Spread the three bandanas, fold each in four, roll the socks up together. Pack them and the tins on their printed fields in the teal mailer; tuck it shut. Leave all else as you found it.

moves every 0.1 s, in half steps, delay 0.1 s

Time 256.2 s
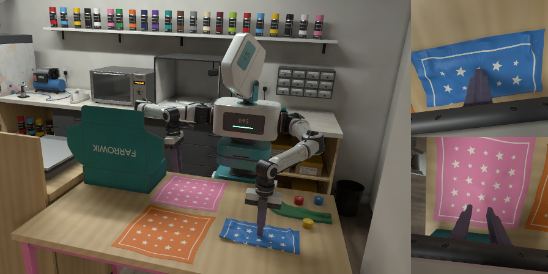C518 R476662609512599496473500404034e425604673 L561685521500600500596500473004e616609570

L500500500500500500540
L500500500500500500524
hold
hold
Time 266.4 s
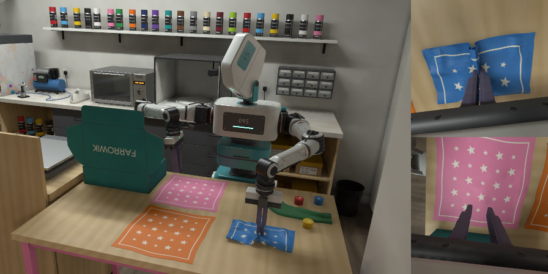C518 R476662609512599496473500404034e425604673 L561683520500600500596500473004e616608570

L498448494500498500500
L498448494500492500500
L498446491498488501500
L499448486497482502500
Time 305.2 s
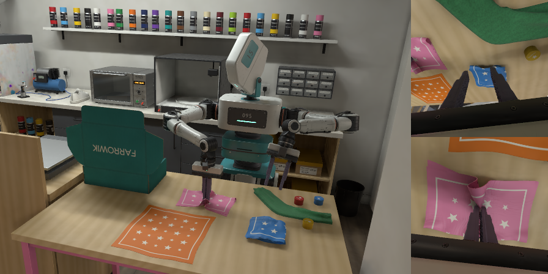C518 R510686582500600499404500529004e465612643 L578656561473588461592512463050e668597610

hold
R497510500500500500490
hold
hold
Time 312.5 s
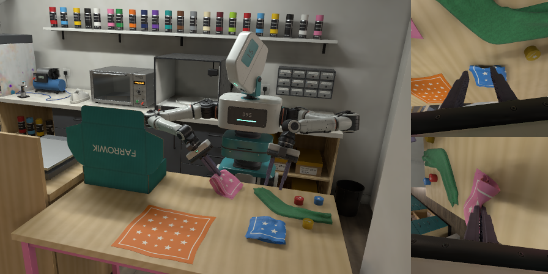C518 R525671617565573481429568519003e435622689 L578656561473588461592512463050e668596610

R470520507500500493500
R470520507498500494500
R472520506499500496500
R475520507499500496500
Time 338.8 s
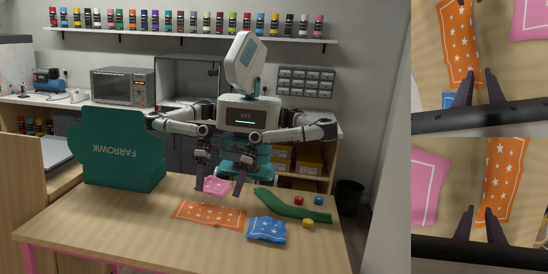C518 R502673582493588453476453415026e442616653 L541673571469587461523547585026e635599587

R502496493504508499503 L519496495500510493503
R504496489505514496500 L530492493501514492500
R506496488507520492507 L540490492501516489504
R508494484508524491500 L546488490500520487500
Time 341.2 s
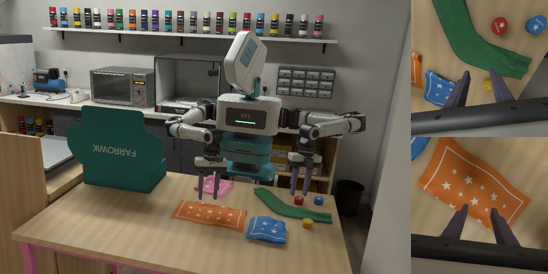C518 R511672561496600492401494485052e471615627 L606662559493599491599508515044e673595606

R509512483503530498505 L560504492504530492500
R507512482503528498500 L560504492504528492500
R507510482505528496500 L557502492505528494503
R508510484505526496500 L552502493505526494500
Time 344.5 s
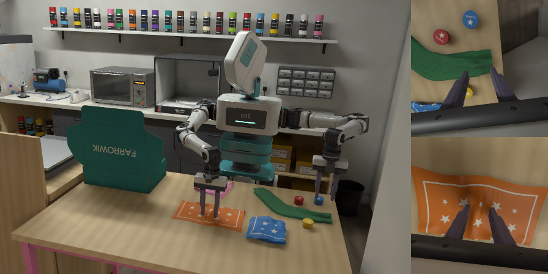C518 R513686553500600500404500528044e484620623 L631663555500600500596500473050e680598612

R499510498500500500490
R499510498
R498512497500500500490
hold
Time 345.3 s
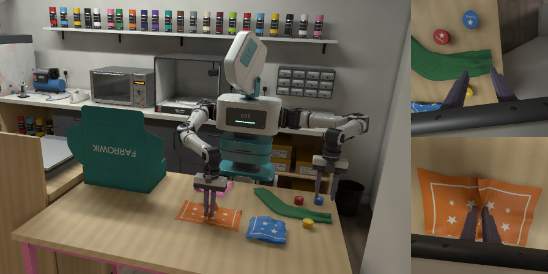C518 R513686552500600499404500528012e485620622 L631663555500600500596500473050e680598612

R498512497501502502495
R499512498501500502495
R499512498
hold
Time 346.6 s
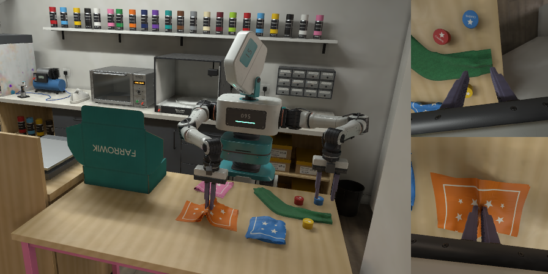C518 R512675551500600499404500527008e486614621 L631664555500600500596500473050e680598612

R499450486497482502500
R501454484495476504500
R501456482494472502500
R500456480492470503500
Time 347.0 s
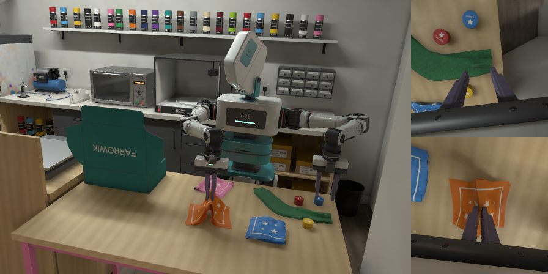C518 R513664548499600497401499514008e489607620 L631664555500600500596500473050e680598612

R501458479492468503500
R500462480494468505500
R498468481495470506500
R498478481493470508500
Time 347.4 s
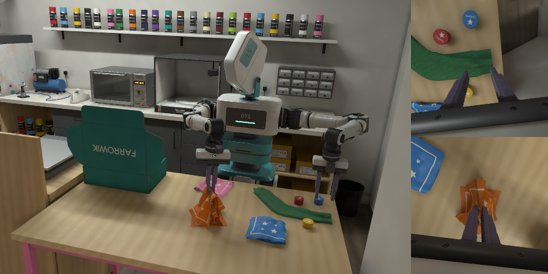C518 R513655544497600492401497490008e492602620 L631664555500600500596500473050e680598612

R498486481493470508500
R498494484494472509500
R498496484493472510500
R497498482493470510500
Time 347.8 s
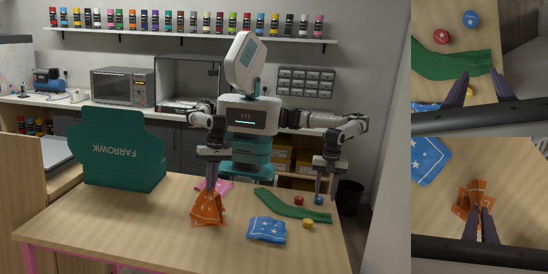C518 R512651540494599486406490469008e495599620 L631664555500600500596500473050e680598612

R497498482494470509500
R498498481494470509500
R498498484493472510500
R498498484493472510500
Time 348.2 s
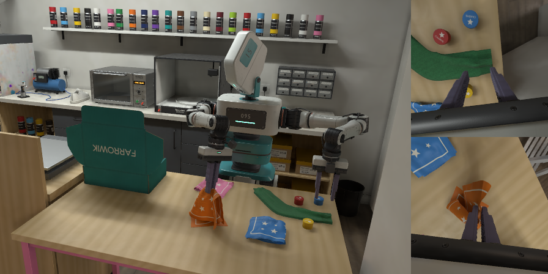C518 R511651536490597480416481448009e495599620 L631664555500600500596500473050e680598612

R498500484494472509500
R497500482494472509500
R497498482494470509500
R497498482493470510500
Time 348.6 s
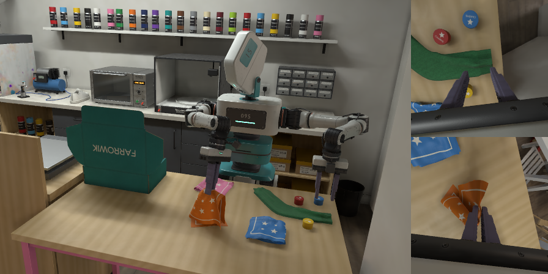C518 R511651533488595473431472433009e493599620 L631664555500600500596500473050e680598612

R498498484493472510500
R499498483494472509500
R499498483496472511500
R498500484496472511500
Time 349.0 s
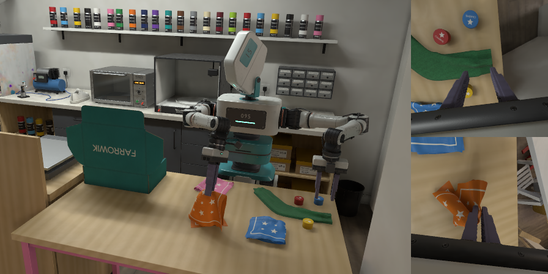C518 R511650529487593465451464421009e491600621 L631664555500600500596500473050e680598612

R499498486494474509500
R499498486495476506500
R500500490496482505500
R501500494498490504500
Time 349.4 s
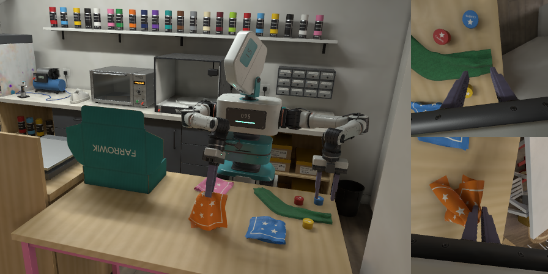C518 R510650525488591459470458414008e489600621 L631664555500600500596500473050e680598612

R500500497498494501500
hold
R500500500500500500500
R500500500
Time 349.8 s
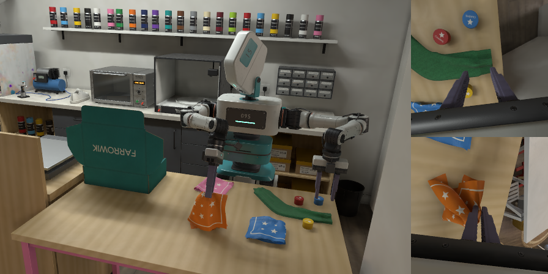C518 R510650524489590458476456413008e488600621 L631664555500600500596500473050e680598612

hold
hold
hold
hold
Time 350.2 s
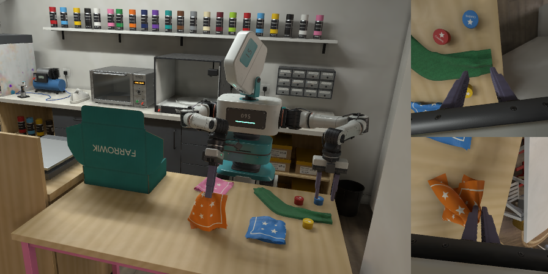C518 R510650524489590458476456413008e488600621 L631664555500600500596500473050e680598612

hold
hold
hold
R501494502
R502488503503500500500
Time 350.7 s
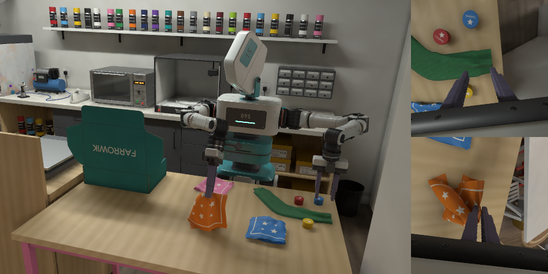C518 R510650524489590458476456413008e488600621 L631664555500600500596500473050e680598612

R502480506506500498500
R503474508509500498500
R503468510509500498500
R504464512509502498500
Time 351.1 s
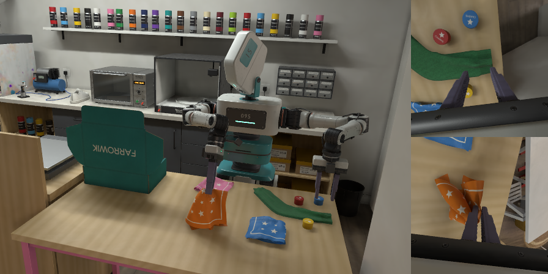C518 R511646526490592461475460412008e491598621 L631664555500600500596500473050e680598612

R504462512510502497500
R506464511512500499500
R504468509509500498500
R503476508504500499500e562478503
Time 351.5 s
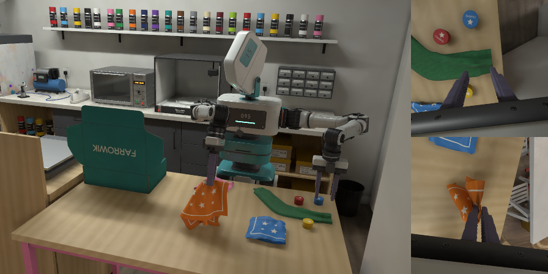C518 R512638528491595469474468409008e502592620 L631664555501600500596499473050e680598612

R498490504503500500500e540492502
R498496501
hold
hold
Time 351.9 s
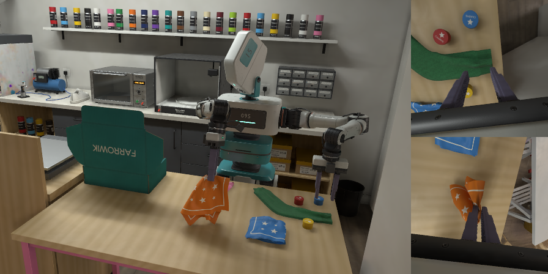C518 R512635529492595471474470408008e511589621 L631663555500600500596500473050e680598612

hold
hold
hold
hold
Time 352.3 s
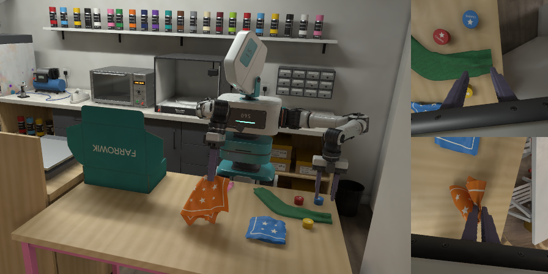C518 R512635529492595471474470408008e511589621 L631664555500600500596500473050e680598612

hold
hold
hold
hold
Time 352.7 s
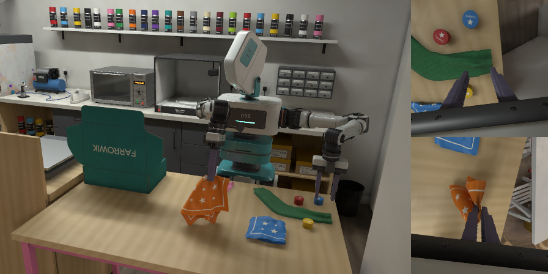C518 R512635529492595471474470408008e511589621 L631664555500600500596500473050e680598612

hold
hold
hold
hold
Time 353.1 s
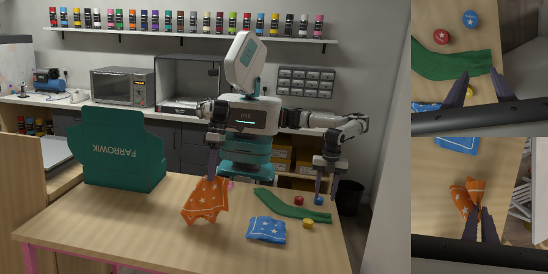C518 R512635529492595471474470408008e511589621 L631664555500600500596500473050e680598612

hold
hold
R502496503e484500499 L496498501501498502500
R502492506e467500500 L490494503504492505500
R501488512502500499500e463496501 L482490503506486508500
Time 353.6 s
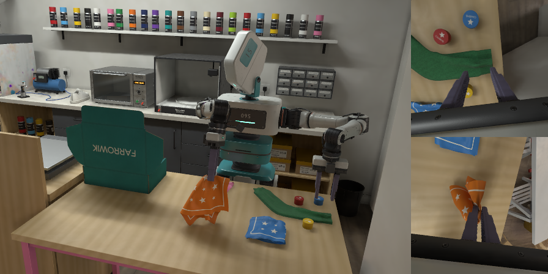C518 R512634530492595471474470408008e510589621 L630663555500600500597500474050e680598612

R504482515 L477488503509482511497
R505478519502500499500 L472486506510478513500
R506476521 L469484506511474514500
R506476521502500499500 L468484507511474514500
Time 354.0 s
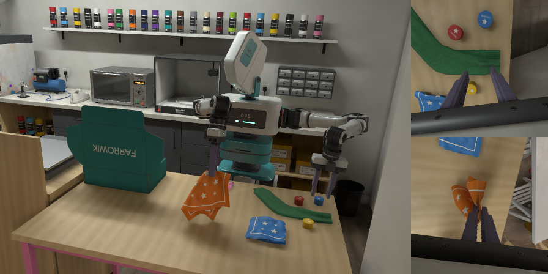C518 R513631533492596472474471408008e502588621 L626661556492600506599509487047e678598611

R507476522504500499500 L468484507511474514500
R507474522 L468484504512474516500
R506474521 L468482504512474516496e497492500
R503476520502500499500 L466482506511474514500
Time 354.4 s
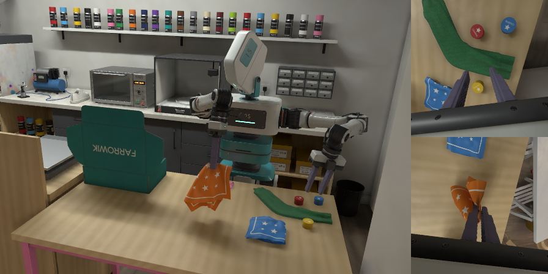C518 R514625537492596474474473407008e498585622 L618657557479597511598520509047e677598610

R506476521503500498500 L468482504509474516500
R506476521 L468484504509476516500
R506476521503500500500 L468484504511476514500
R506476521503500500500 L467482503514474515500
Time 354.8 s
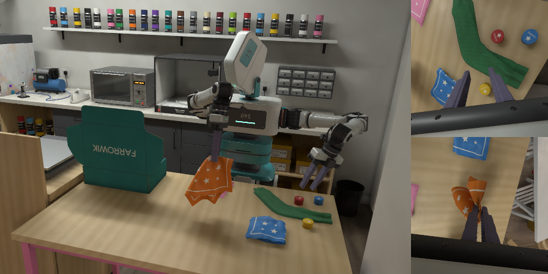C518 R515620542493597475474474407008e495583624 L611653558466593514591529529043e678597610

R507476522 L467482503514474515497
R507480522503500500500 L467484503514476515500
R505482524504500499500 L465486504517480515496
R507484525 L464488505519482515500
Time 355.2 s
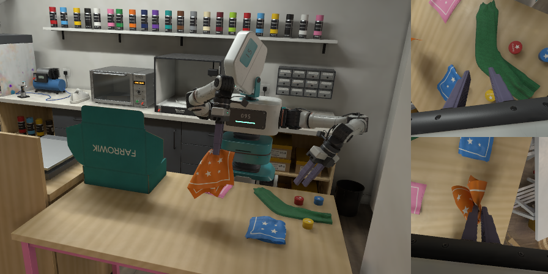C518 R517615546493597476474475407008e494581625 L604649559453587515580534550043e678598610

R505486524503500498500 L462488504522482516500
R507486525 L461488502522484516500
R507488525504500499500 L461488502522484516500
R507490525e488488507 L461488502525484516500
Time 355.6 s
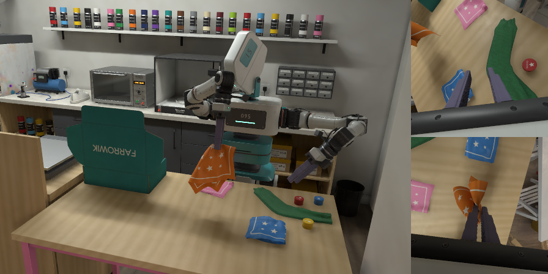C518 R518611552494597478474478406008e491579626 L596647560441578522568533565039e676599608

R507488525504500499500e489484511 L461490502525486516497
R507488525e489482511 L461490502522486516500
R508488527504500499500e490482513 L462488504522484516496
R508488527e491482512 L461486502524484515500
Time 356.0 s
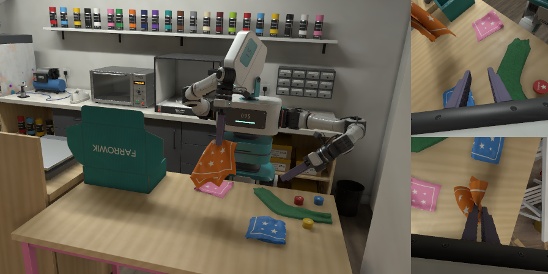C518 R520609557494598481474480406008e488576628 L587644560430566528556527578039e674601606

R507488525503502498500e491484512 L463488501524486515500
R507490525504500499500e493486510 L463488501523484517500
R507488525504500499500e494486509 L464488500523484517500
R507488525e493486510 L464488500524484515500
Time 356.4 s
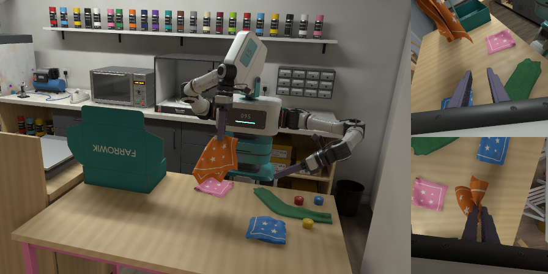C518 R521606563495598483473483405008e486572630 L578641561420552529544518588035e673604604

R505488524503500498500e493486510 L464488500524486515497
R507490522e494486509 L467488500521488514500
R507492520503500500500e497486510 L472490499517488512500
R504492515503500500500e499486508 L477492500512490509500
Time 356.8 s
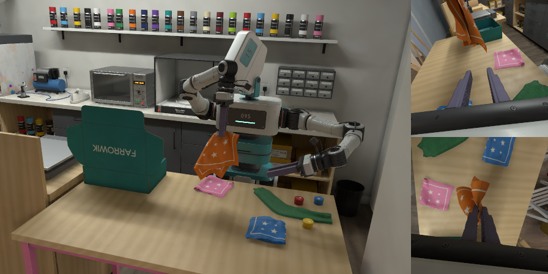C518 R523604568496599485473485405008e485569633 L571639560412537528532506594032e672607604

R503494510e500488507 L486494498509494506500
L494498499505496504500
hold
hold
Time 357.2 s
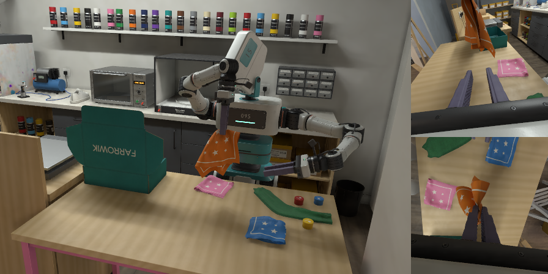C518 R524603571496599486473486405008e485567634 L567638560408531526527500596032e672608604

L500500500
R500500500
hold
hold
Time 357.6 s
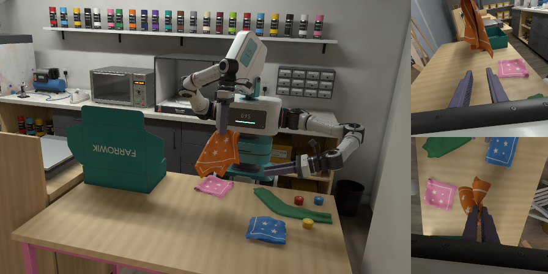C518 R524603571496599486473486405008e485567634 L567637560408531525527500596032e673608604

hold
hold
L491496502
L482492506
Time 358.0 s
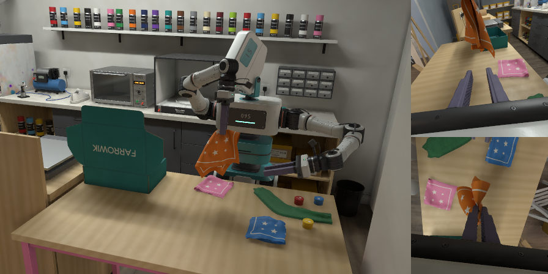C518 R524603571496599486473486405008e485567634 L567637560408531525527500596032e673608604

L472486509
L464482510500500500497
L459482509e482484486
L457482510
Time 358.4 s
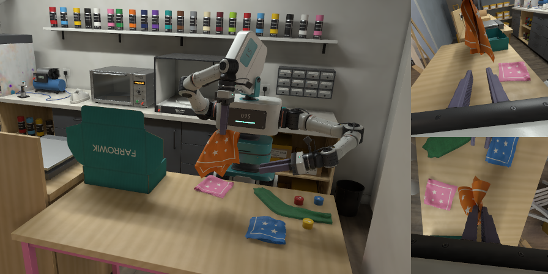C518 R524603571496599486473486405008e485567634 L562635562408531526527500596032e671607603

L459480512
L459480512
L459482509
L462486509
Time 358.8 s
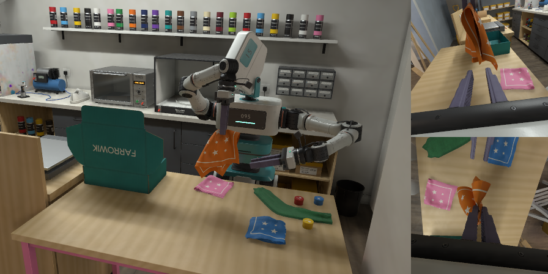C518 R524603571496599486473486405008e485567634 L552631564408531526527500596029e667604600

L466494508
L470500507
L472502509
L472502509
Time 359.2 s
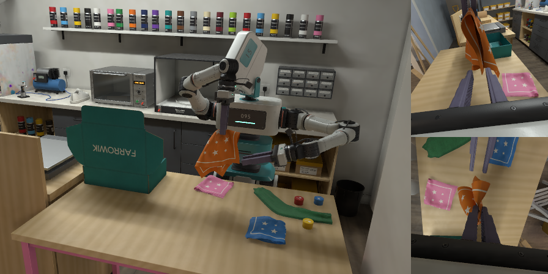C518 R524603571496599486474486405008e485567634 L544629566408531526527500596029e663604598

L473504508
L476504505
L484502505
L488502504
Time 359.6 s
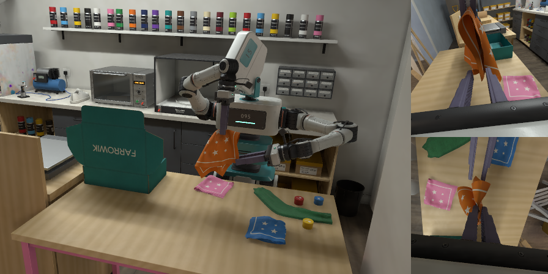C518 R524603571496599486474486405008e485567634 L539630568408531526527500596029e660604596

hold
hold
L500500500
hold
L500500500500500500471
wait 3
